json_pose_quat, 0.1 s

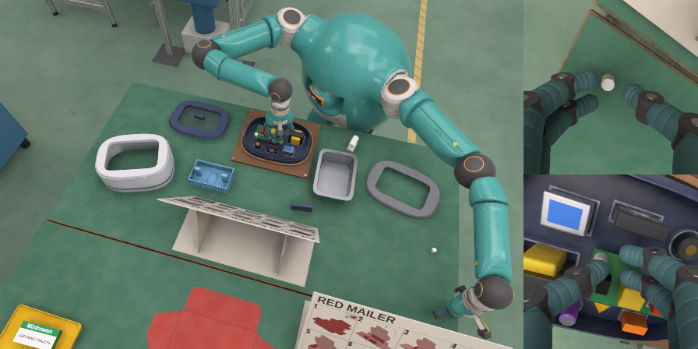R 358 -21 54, -1 1 -100, 76 -65 -1, 9, tips 0 -11 143, 12 15 147, -12 15 147. L 454 714 39, 1 -1 -100, 86 -52 1, 20, tips 0 19 146, 12 -18 146, -12 -18 146. Base. Camera 957 490 1100, -37 -36 -86, -71 71 0
{"right": {"position": [0.358, -0.021, 0.054], "rotation": [0.006, -0.909, -0.416, 0.001], "gripper": 0.009, "thumb": [0.000, -0.011, 0.143], "index": [0.012, 0.015, 0.147], "middle": [-0.012, 0.015, 0.147]}, "left": {"position": [0.454, 0.714, 0.039], "rotation": [0.004, 0.871, 0.492, 0.001], "gripper": 0.020, "thumb": [0.000, 0.019, 0.146], "index": [0.012, -0.018, 0.146], "middle": [-0.012, -0.018, 0.146]}, "base": [0.000, 0.000, 0.000]}

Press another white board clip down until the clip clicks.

{"right": {"position": [0.362, -0.026, 0.059], "rotation": [0.001, -0.910, -0.415, 0.002], "gripper": 0.025, "thumb": [0.000, -0.028, 0.150], "middle": [-0.012, 0.016, 0.147]}, "left": {"position": [0.455, 0.712, 0.030], "rotation": [0.005, 0.869, 0.495, -0.003], "gripper": 0.011, "thumb": [0.000, 0.014, 0.146], "index": [0.012, -0.014, 0.146], "middle": [-0.012, -0.014, 0.146]}}
